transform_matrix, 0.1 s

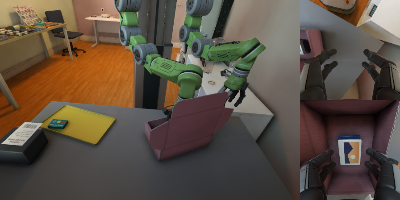R 563 -29 66, 0 0 -100, -98 -18 0, 80, tips 19 -48 147, 18 48 147, -18 47 147, -18 -48 147. L 505 230 141, 0 0 -100, -17 98 0, 66, tips 19 41 147, 18 -41 147, -18 -41 147, -18 41 147. Base. Camera 987 -275 541, -80 21 -57, 21 98 6
right matrix: 0.178 -0.984 0.002 0.563 -0.984 -0.178 -0.002 -0.029 0.002 -0.002 -1.000 0.066; gripper: 0.080; thumb: 0.019 -0.048 0.147; index: 0.018 0.048 0.147; middle: -0.018 0.047 0.147; ring: -0.018 -0.048 0.147
left matrix: -0.985 -0.174 -0.001 0.505 -0.174 0.985 -0.001 0.230 0.001 -0.001 -1.000 0.141; gripper: 0.066; thumb: 0.019 0.041 0.147; index: 0.018 -0.041 0.147; middle: -0.018 -0.041 0.147; ring: -0.018 0.041 0.147
base: 0.000 0.000 0.000

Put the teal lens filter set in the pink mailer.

right matrix: 0.135 -0.991 0.001 0.559 -0.991 -0.135 -0.003 -0.041 0.003 -0.001 -1.000 0.116; gripper: 0.083; thumb: 0.019 -0.050 0.146; index: 0.018 0.050 0.146; middle: -0.018 0.050 0.146; ring: -0.018 -0.050 0.146
left matrix: -0.985 -0.174 -0.001 0.504 -0.174 0.985 -0.001 0.230 0.001 -0.001 -1.000 0.142
